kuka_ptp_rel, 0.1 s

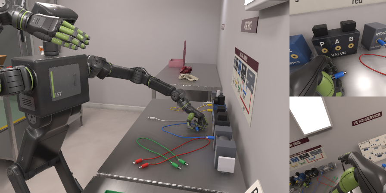R joints 101 63 -34 130 -84 82 -76, 334 -136 481, 21 80 -56, 98 -19 10, 96, tips 15 -12 123, 21 106 124, 4 106 125, -13 107 122, -28 104 102. L joints 43 69 -57 79 77 -30 43, 559 444 -4, 21 -44 -87, -90 -44 0, 12, tips 17 -28 106, 18 -66 107, 7 -43 74, -10 -40 66, -21 -39 59. Torso joints 465. Base. Camera 941 -680 520, -51 81 -28, 85 53 0

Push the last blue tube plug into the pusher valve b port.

L: GRIP(11.1)
L: SET_thumb({thumb_x 0.3, thumb_y -2.7, thumb_z 0.8})
L: SET_index({index_x 0.1, index_y 2.2, index_z 0.2})
